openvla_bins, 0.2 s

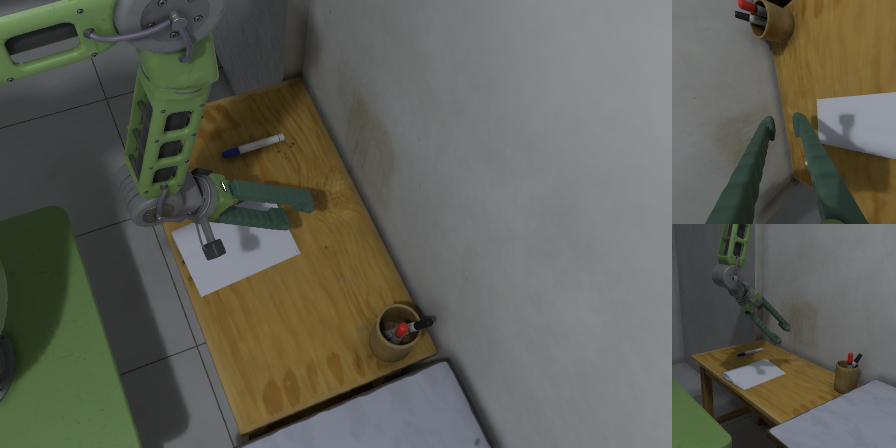R -81 -25 1273, 56 7 82, -73 52 45, 37. Camera 1796, 10 -44 -89

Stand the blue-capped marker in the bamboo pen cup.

105 100 145 162 135 173 67
